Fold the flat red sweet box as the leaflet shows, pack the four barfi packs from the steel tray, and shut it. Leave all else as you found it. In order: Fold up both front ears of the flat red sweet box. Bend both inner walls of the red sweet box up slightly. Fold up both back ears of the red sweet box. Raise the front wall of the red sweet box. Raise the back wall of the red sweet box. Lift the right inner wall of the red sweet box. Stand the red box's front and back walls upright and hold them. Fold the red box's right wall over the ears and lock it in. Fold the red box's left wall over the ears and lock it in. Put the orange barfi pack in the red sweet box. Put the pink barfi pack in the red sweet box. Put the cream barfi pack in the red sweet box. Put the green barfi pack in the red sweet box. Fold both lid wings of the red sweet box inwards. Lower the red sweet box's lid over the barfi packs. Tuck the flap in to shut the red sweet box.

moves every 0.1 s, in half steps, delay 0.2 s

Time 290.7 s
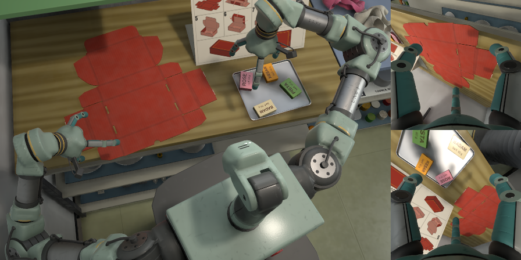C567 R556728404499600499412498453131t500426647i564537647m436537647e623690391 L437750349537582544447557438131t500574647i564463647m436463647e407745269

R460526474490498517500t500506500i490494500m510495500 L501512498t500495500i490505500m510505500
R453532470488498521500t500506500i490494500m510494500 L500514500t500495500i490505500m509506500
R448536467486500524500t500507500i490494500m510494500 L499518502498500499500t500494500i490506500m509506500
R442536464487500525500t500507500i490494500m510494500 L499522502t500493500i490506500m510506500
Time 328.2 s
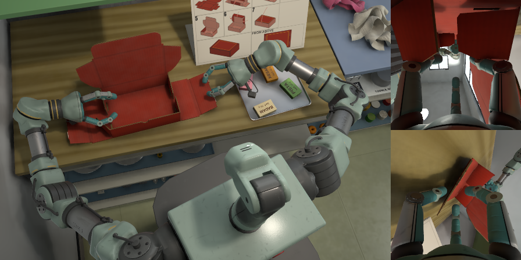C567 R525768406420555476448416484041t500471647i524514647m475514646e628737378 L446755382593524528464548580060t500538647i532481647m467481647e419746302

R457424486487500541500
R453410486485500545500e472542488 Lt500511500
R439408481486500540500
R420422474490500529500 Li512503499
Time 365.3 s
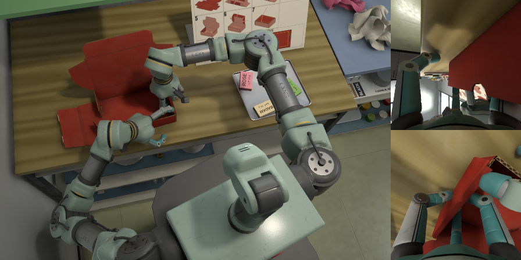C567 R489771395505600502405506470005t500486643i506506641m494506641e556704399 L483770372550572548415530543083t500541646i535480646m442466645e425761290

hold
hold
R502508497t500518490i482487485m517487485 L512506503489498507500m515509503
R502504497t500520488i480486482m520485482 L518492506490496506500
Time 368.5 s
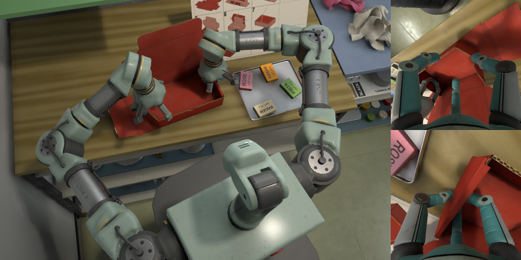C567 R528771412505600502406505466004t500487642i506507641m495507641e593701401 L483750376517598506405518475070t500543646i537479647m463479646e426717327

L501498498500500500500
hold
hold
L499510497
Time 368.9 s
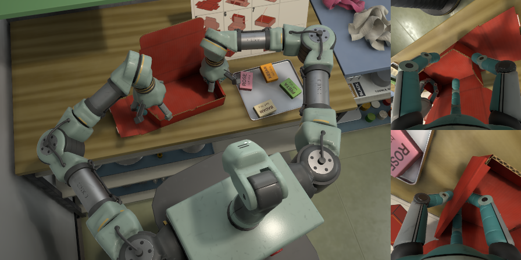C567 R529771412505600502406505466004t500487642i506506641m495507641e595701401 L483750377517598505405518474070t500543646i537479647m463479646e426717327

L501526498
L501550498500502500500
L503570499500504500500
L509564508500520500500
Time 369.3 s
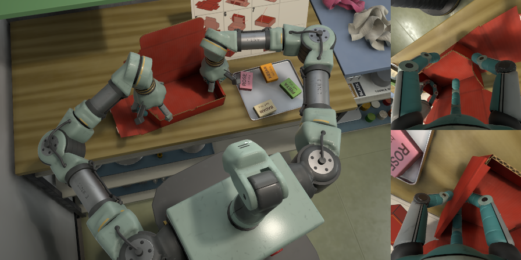C567 R529771412505600502406505466004t500487642i506506641m495507641e595701401 L483753377517598505405517474070t500543646i537479647m463479646e426718327

L520544517500538500500
L536518526500542500500
L550504529
L559498530500498500500
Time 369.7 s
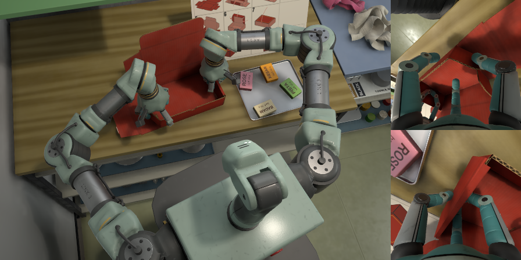C567 R529771412505600502406506466004t500487642i506506641m495507641e595701401 L485763379517598502402517488070t500543646i537479647m463479646e429724327

L559496526502468501500e546500532
L553496517502444501500e536506521
L545498510503430499500e526502515
L533498503501436498500
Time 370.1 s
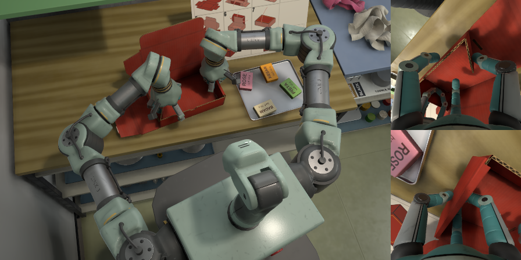C567 R529771412505600502406505466004t500487642i506506641m495507641e595701401 L495764384517599502403517484070t500543647i537479647m463479646e437722333

L524498498501448498500
L514498496500468500500i499500500e507502504
L506498497500484500500
L501496498t500499500
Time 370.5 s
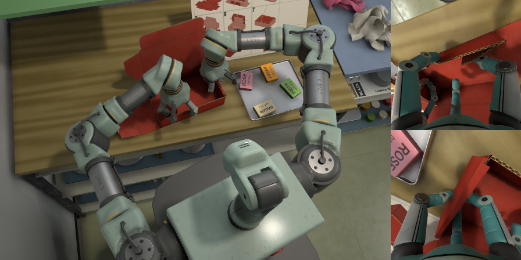C567 R529771412505600502406506466004t500487642i506506641m495507641e595700401 L501764385515598509415517451071t500544647i539479647m463479646e440723335

L499496497i498499499
hold
Li497498499
Lt500499500i497498500
hold
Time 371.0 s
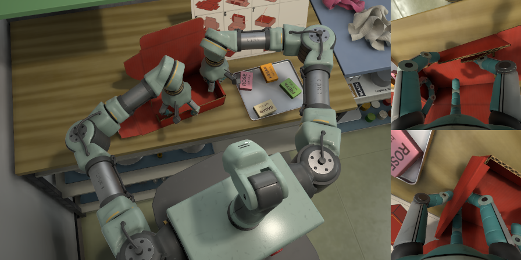C567 R529771412505600502406505466004t500487642i506506641m495507641e595701401 L501764385514599509417517447071t500543647i538479646m463479646e441723336

hold
L497496498500510500500
L492494498500522500500i497498500
L484492495500540500500
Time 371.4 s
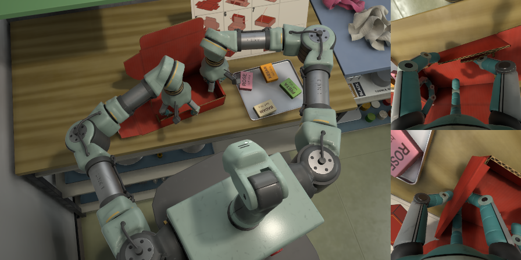C567 R529771412505600502406505466004t500487642i506506641m495507641e595701401 L501764385515599509417517448070t500543647i538479646m463479646e441723336

L476490493500556500500
L464486486501568498500i498501500
Rt500516492i484488487m516488487 L454478480500570496500t500495500i497504500m503502500
R499500497500498500500t500505497i494496496m506496496 L439466473503554483500t500488500i491508500m510506500
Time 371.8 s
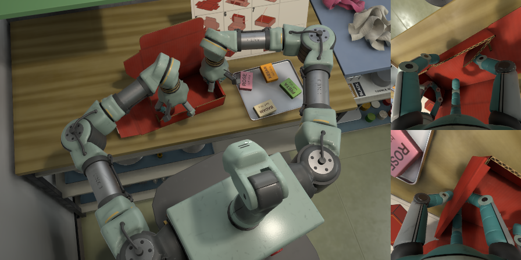C567 R529771412505600502406505466004t500487642i506506641m495507641e594701401 L499763385516599505406517471069t500543647i536477646m463479646e439720335

R498500496t500499500i501500500m499500500 L423454469504532470500t500488500i491508500m510506500
R496500495t500498500i502501500m498501500 L403454471507496457500t500499500i498503500m504502500
R493502496500498500500t500497500i503501500m497501500 L388460478509464454500t500487496i485509495m515509495
R491502495t500496500i503502500m497502500 L375470484510444452500t500476490i471516485m528516486
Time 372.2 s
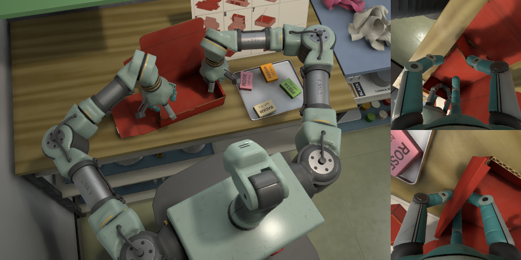C567 R529771412505600502406505465007t500485643i507507642m494508641e594701401 L488757380528596501404528499049t500532647i528484647m471484646e429716330

R491500495500498500500t500484502i515508503m483508503 L371478487510440452500t500498500i498501500m502501500
R492498493500498500500t500472503i525512505m474512505 L370492481511454451500t500507503i508495504m492495504
R492498493500496500500t500478503i524511504m475511504 L371508475515468451500
R491500495i517508502 L379526473518484455500m493496503
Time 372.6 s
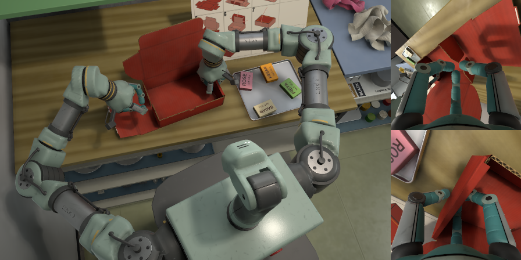C567 R527772411505600502407505464037t500469645i519514644m480514644e593701401 L464752378555581521424558473028t500524645i518490644m482490644e411729304

R491500495500496500500m492503501 L395540473517492459500
R491500495502496501500 L430556482514498469500e507552448
R491500495502496501500i502501500 L465566489510500478500
R493500496500496500500m499500500 L493564496506500485500
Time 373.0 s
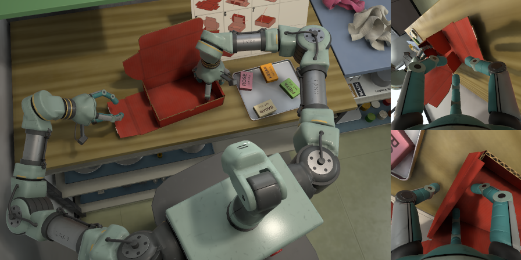C567 R525772410505600502408505462068t500457646i535521646m465521646e592701401 L447756375570564531442577474041t500529646i524486646m475486646e407736290

R494502494 L503552499505500491500
R496500495500498500500 L503530499
R496500495500498500500 L501512498
R496498495
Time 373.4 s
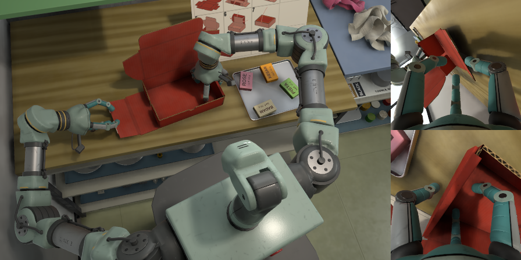C567 R524772410505600502408505460069t500457646i536522646m464521646e590701401 L445767374576556534449583477041t500529646i524486646m475486646e410744285

R498498496500498500500
R499498497
hold
R501498498
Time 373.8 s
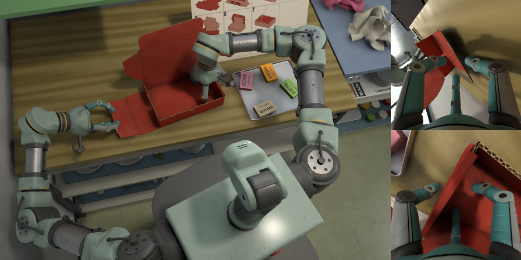C567 R523773410505600502409506459069t500457646i537522646m463521646e589702401 L444768374576556534449583477041t500529646i524486646m475486646e410745285

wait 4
R504498498
hold
hold
hold
R501502498 L517500507501500498500
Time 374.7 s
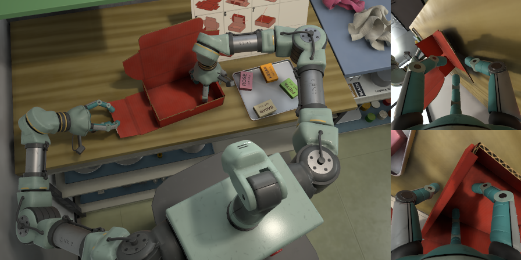C567 R523773409505600502409506459069t500457646i537522646m463521646e590702401 L444768374576556534449583477041t500529646i524486646m475486646e410745285

R500508496 L530500513501502494500
R499514495 L541488517506502485500
R499518495i501500501m499501501 L539468516510500478500
Rm499502501 L533444515514500469500
Ri501502502m499503501 L530424513517500464500
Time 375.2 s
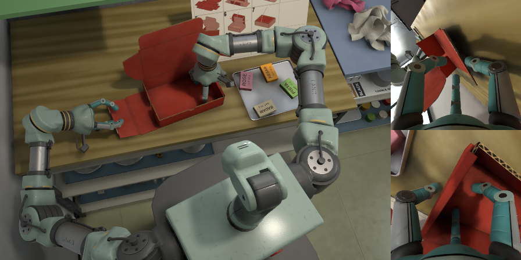C567 R523773409504600502409505459068t500457646i536520645m463519646e589702401 L449767376579551535453586479041t500529646i524486646m475486646e413748287

Rm499504501 L535416516517500464500
Ri502504502m499505501 L546416520515500467500
Rm499506502 L559424526511500474500t500499500
Ri502505502m499507502 L571436530509500480500
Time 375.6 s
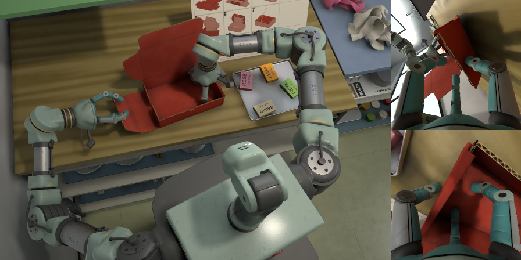C567 R522773409504600502409504459067t500457646i537519645m463518646e589703401 L455754379587531539472595488042t500530647i524486646m475486646e416751289

L579456535t500498500e542522543
Ri502506502m498508502 L581476536502500497500
Ri502506503 L563506528494500515500
Rm497508502 L539528516485500533500
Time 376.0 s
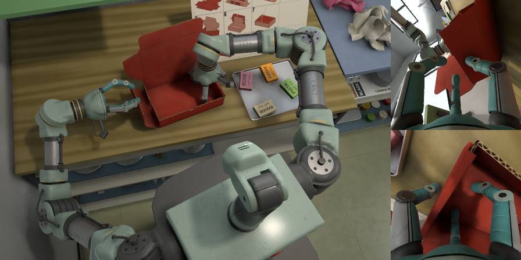C567 R523773409504600502409504459068t500457646i537519646m464519646e590703401 L466744384590520540482598492042t500530647i524486646m475486646e420754294

Ri502506503m497509502 L515538506478500550500
L500538500474500556500t500502501
Ri503507502 L492538498479498548500t500503501
L493538496485498533500t500504501
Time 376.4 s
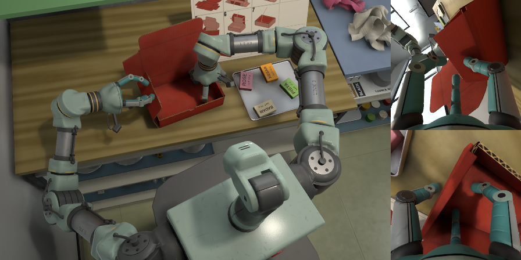C567 R523773409503600502409504459069t500457646i536520647m463522647e590702401 L474749387584540537463591484040t500526646i525486646m475486646e419748301

L495528497493500517500t500502500
Ri503508501m498504501
Rm498502501 Li501501501
Ri504509501
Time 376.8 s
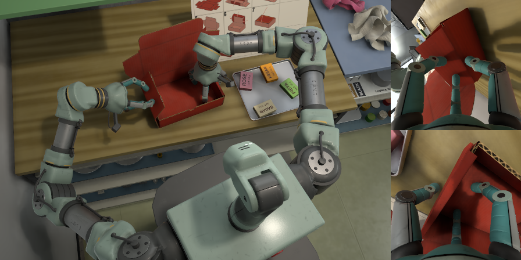C567 R523773409503600502409504459070t500457646i537520647m463525647e590702401 L472755387574558533447581476042t500530647i524485646m475486646e417744302

Rm498500501 Li501501501
Rm498500501 Li501500500
Ri503503501m498499500
Rm498499501 Li501500500
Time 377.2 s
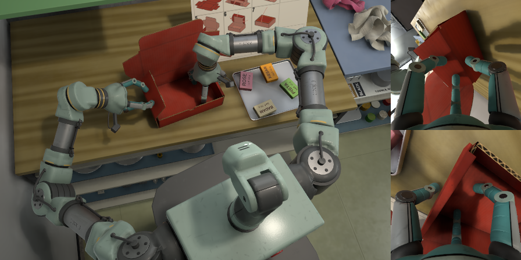C567 R522773409503600502409504459073t500457646i538525647m462525647e590703401 L472755387574559533446581476042t500530647i525486647m475486646e417743302

Ri502501502m498498501
Rm499498501 L503504502
Ri501500502 L509512505501500498500
Ri501499502m499498501 L512522507
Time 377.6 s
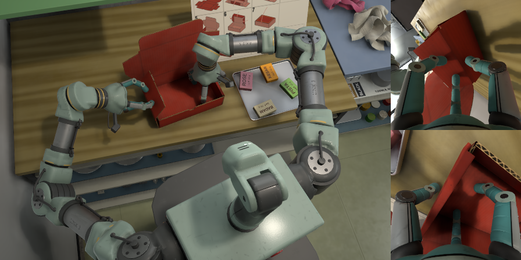C567 R522773409503600502409503459073t500457646i538525646m462524647e590703401 L472755387574559533446581476042t500530647i525486647m475486646e417743302

Rm499497501 L516526509502500497500
Ri501498501 L516528509
Rm500497500 L516532509
Ri501498501 L515536506498500503500i500503500
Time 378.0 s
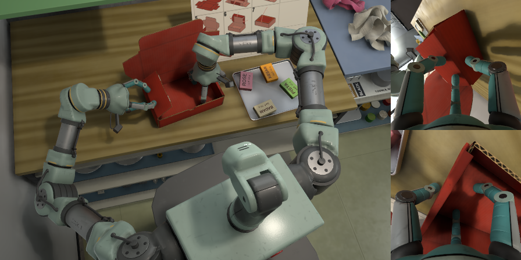C567 R522773409503600501409503459072t500457646i538524647m461523647e589703401 L474759388575557533448583478044t500530647i526483647m476484646e419746302

Ri501498501 L515536506493500512500i500504500m499503500
Ri501497501 L515532506486500527500i500505500
Rm501497501 L517524507479500543500i500506500m499505500
L518518506475500557500i499507500m498506501
